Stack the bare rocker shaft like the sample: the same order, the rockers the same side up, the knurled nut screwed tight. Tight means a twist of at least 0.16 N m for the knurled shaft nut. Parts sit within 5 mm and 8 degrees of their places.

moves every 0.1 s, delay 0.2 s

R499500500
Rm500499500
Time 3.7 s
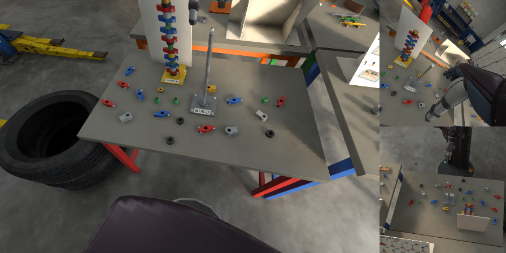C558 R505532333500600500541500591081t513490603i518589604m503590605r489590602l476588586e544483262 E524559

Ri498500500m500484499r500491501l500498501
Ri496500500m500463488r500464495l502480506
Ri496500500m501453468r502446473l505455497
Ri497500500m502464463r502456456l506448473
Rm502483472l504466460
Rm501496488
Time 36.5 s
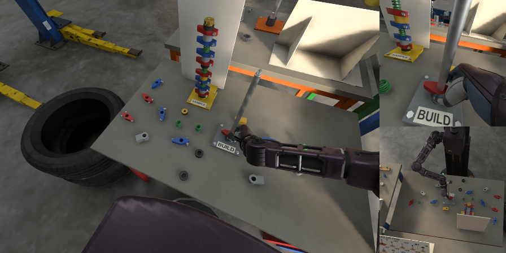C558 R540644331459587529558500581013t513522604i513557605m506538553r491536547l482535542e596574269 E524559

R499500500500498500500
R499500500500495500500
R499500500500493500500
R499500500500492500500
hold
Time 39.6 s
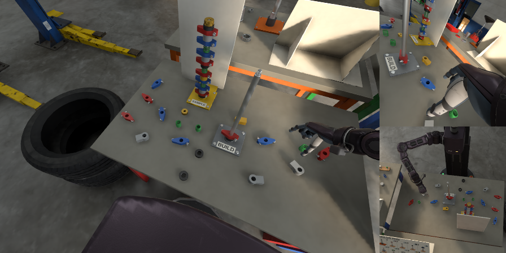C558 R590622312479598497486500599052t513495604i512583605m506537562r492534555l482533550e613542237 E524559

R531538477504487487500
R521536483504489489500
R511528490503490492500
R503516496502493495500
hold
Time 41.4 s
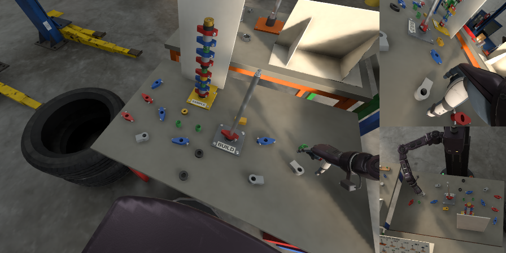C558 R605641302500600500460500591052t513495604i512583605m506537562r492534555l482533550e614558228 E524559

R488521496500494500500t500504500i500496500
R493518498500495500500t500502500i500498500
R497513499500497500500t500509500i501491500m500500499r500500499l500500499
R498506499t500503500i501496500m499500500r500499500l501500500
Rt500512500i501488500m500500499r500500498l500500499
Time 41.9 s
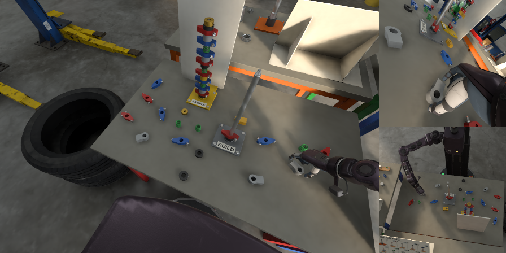C558 R600649300500600500451500587041t513502605i512575605m506537562r492534555l482533550e613563230 E524559

Rt500498500i500504500m500500501r500500501l500500501
Ri499505500
Rt500495500i499507500r500500501
Rt500506500i500491500l500500499
Rt500516499i501480498m500500497r500500497l501500498
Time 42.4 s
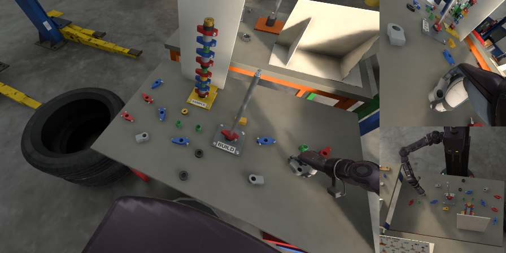C558 R600651300500600500450500587036t513506605i513572606m505536562r492534555l482533550e613565230 E524559

Rt500504500i500497500m499500500r500499500l501500500
Rt500502500i500499500r500500501
Rt501511499i501491499m500500499r500500499l500500499
Rt501519498i502480497m501500497l500500498
R499498500t501520497i502479496
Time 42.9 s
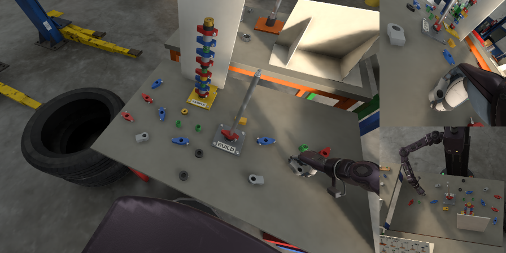C558 R600651300500600500450500587032t513508605i512569606m505536562r492533555l482533550e613565230 E524559

R499494500500499499500t501522496i502477495m500500497r500500498l501500498
R499488500t501523496m500500497r500500498
R499481500r500500498l501500498
R499477498m500500497r500500498l500500498
R500475495500499500500
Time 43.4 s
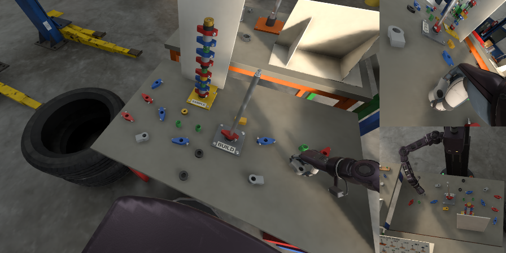C558 R600648300501600500449500586030t513510605i512567605m505537557r492534552l483533547e613563229 E524559

R498473494500496500500m500500498r500500498l500500498
R494470496500493501500
R491483501500496500500m500501498r500501498l500501499e501491498
R491509506500504500500e500499511
R494528507499510500500
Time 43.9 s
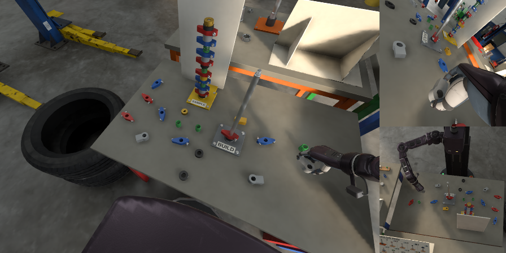C558 R599635298500600500445500583030t513510605i512567605m505537554r492533549l482533544e614558224 E524559

R497528504500511500500
R499521501500508500500r499501499l500501499
R500518499
R500515499
R499512499
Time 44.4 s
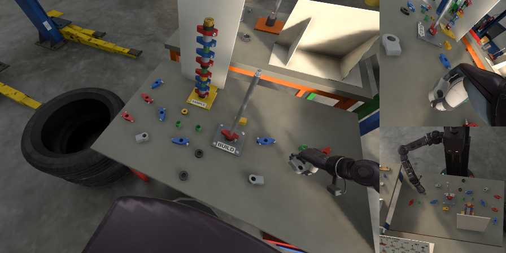C558 R597646300500600500456500590030t513510605i512567605m505538553r492535548l482534543e614559229 E524559

R498507500
R499504501
hold
R499500500
hold
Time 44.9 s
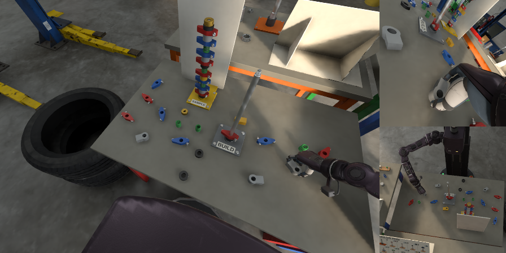C558 R598651300500600500456500590030t513510605i512567605m505538553r491535547l482535543e613563231 E524559

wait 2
Rt500512499i501489499
R499498500t500499500i500499500
R499497500t500498500i500502500
R499495500t500496500i500504500
R501489501t500491500i500511500m500499502r500500501l500500501
R505482503t500486499i500515499m500499506r500500503l500499503
R513476506t500490500i501511500m500499507r500499503
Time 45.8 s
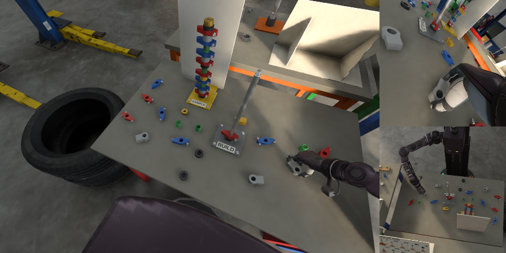C558 R597650300500600500456500590034t513507605i512570605m505538553r491535547l482535543e613563230 E524559

R518475509t500496500i501505500m500499506r500499506l501499504
R514483507499501503500m500500504l501499503
R507492504497502507500t500501500i500499500l501499503
R504499501494503512500m500501502r500500502
R503501501493504515500l500500501
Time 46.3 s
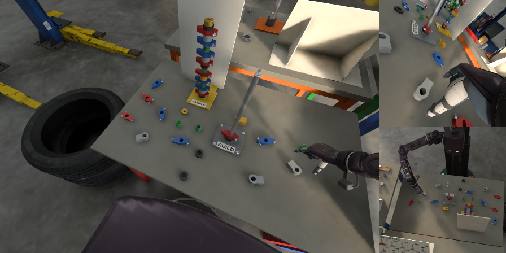C558 R603641303499600499456500590052t513495605i513584605m505536560r491534553l482533548e614560228 E524559

R503502501492504517500l500500501
R503502500492504518500
R504502500493504518500
R503502500494505517500
R502502500495504514500
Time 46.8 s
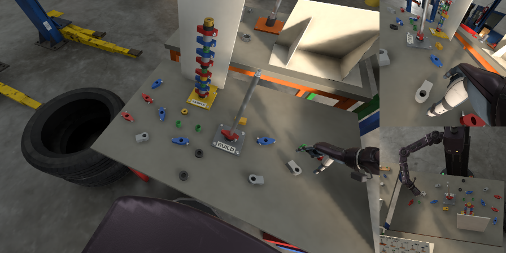C558 R605641303474596489462501592052t513496605i513583605m505537562r491534555l482533550e613565233 E524559

R501501500496503510500
R500501500498501506500
R500500500499501502500
hold
hold
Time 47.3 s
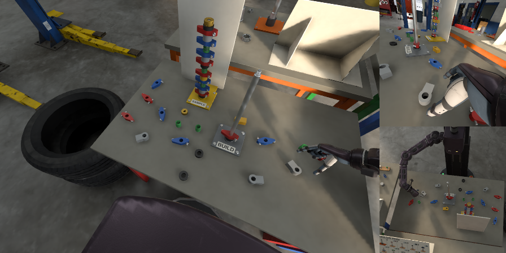C558 R605641303453587484467500594052t513496605i513583605m505537562r491534555l482533550e611570238 E524559

R490505496500499500500t500504500i500495500
R481512494500497500500e499509493
R479518493500497500500t500504500i500495500e497515492
R484520494500497500500t500503500i500496500e495518496
R491517497t500504500
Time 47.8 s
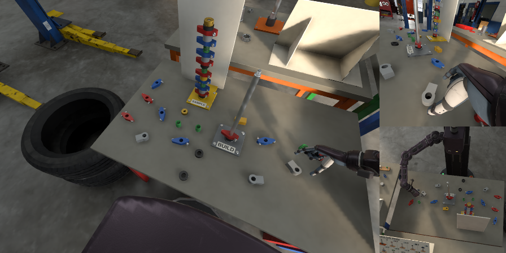C558 R602644302453587483466500594047t513499605i513579605m505537562r491534555l482533550e611571237 E524559

R495513499500498500500
R498506500t500501500i500498500
Rt500507500i500491500m500500499r500500499l500500499
Rt500502500i500496500m500499500r501500500l500501500
Rt501511500i501489500m500500498r500500498l500501499
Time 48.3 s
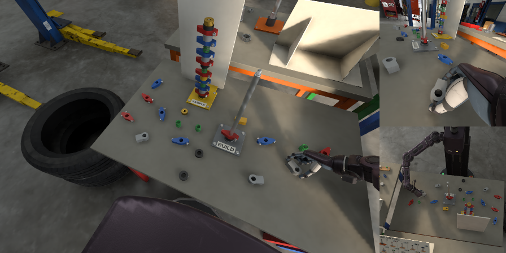C558 R598651300453586481462500593041t513503605i513575605m505537562r491534555l482533550e609577237 E524559

Rt500498500i500505500m500500501r500500501l500500501
Rt500498500i499500500
Rt500505500i500492499m500500501r500500501l501500500
Rt500515499i501482498m500500497r500500498l501500498
Rt501521497i502478496m500500497
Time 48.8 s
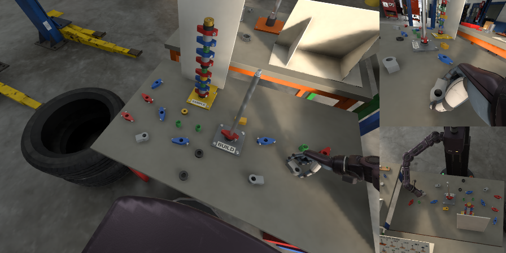C558 R598651300453586481462500593035t513506605i512570606m505537563r492534555l482533550e609577237 E524559

Rt501521497m500500497r500500497l500500498
Rt501523496i502479495m500500497l500500498
R499498500r500500498
R500494500m500500497r500500498l501500498
R500488501r500500498
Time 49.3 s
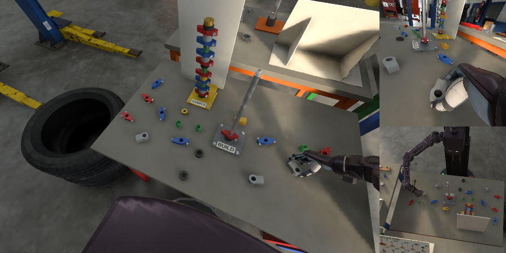C558 R598651300453586481462500593031t513508605i512566605m505537558r492534552l482533547e609577237 E524559

R500481500
R499475500500502499500m500500498r500500498l500500498
R498471500500505499500
R495463500500509500500
R492453501500513501500i504478495m500501498r500501499l500501499
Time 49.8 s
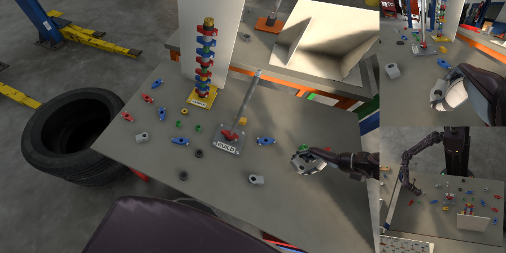C558 R598643300454587482464500593031t513508605i511566605m505537555r492533550l483533545e610573234 E524559

R489445502500515500500
R487443504500515500500
R486443506500515501500e503472478
R487443507500515501500r499501499l500501499
R488443508500514501500
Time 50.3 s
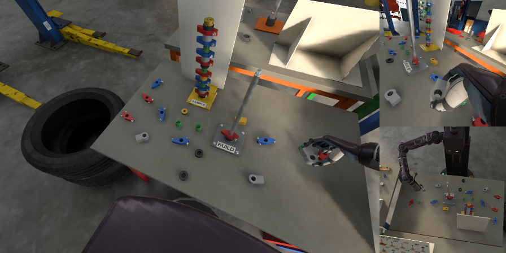C558 R594620302451587492485500599031t512508605i513566605m505538553r492534548l482534544e614561222 E524559

R489444509500512500500
R489444511500511501500
R487444514500510501500t502522497r500501499
R483446516500510501500
R478448518500510500500
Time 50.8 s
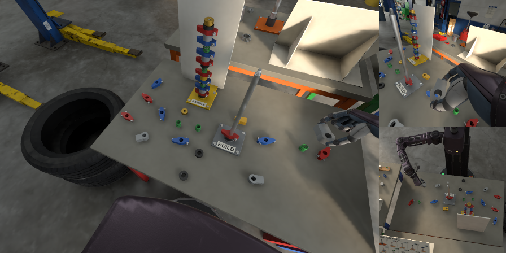C558 R589592307450587503507500600031t512508605i513566605m505538553r491535547l482535543e614551215 E524559

R472452519500509500500
R466458521500508500500e500480525
R460465523500507500500e498478532
R456471524500507500500e495477538
R452476524500507500500e493479540
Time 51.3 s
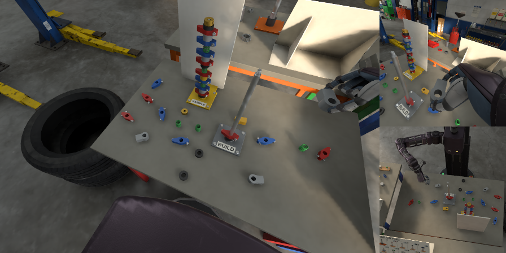C558 R577569316452587511522500598031t512508605i513566605m505538553r491536547l482535543e614544224 E524559

R450480525500507501500e490478542
R448485525501507501500t503522496i501479495
R447489525501508500500
R454494520500509500500
R465499514500509500500
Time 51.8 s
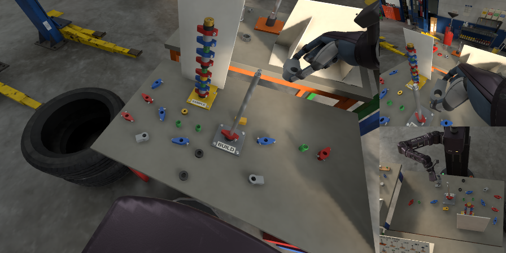C558 R554559328453587517533500594031t513508605i513566605m505538553r491536547l482535543e610533244 E524559

R480502507501507500500
R491501503501504500500
hold
hold
Rt499522497
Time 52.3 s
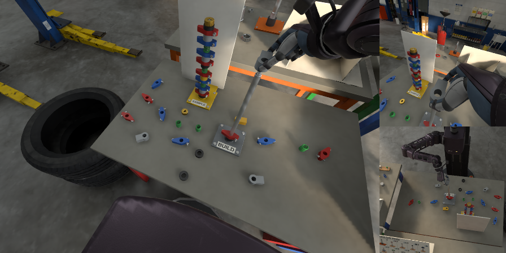C558 R542559334455587522544500590031t514508604i512566605m505538553r491536547l482535543e603528258 E524559

hold
hold
R498501499
hold
hold
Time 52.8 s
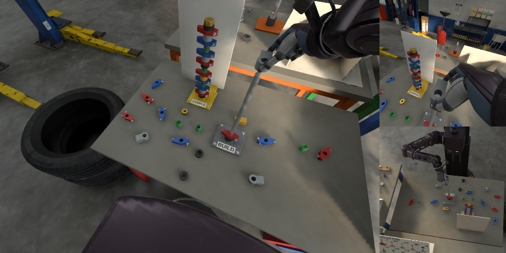C558 R542559334455587522543500590031t513508604i512566605m505538553r491536547l482535543e603528259 E524559

hold
R499502500
R499505501500499500500
R499508501
R499509501
R498511500
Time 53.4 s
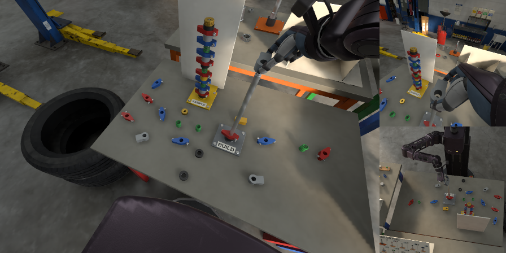C558 R542560334455587522543500590031t513508604i512566605m505538553r491536547l482535543e603529259 E524559

R498513499
R499521499e502507500
R499532499
R499545500
R499554500
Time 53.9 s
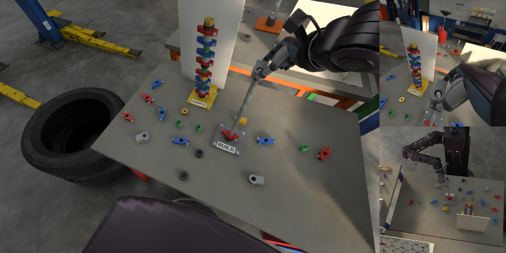C558 R542566334455587521543500590031t512508604i512566605m505538553r491536547l482535543e604532259 E524559

R499560500
R499561499e500538505
R499561499
R499561499
R499561499e495540502
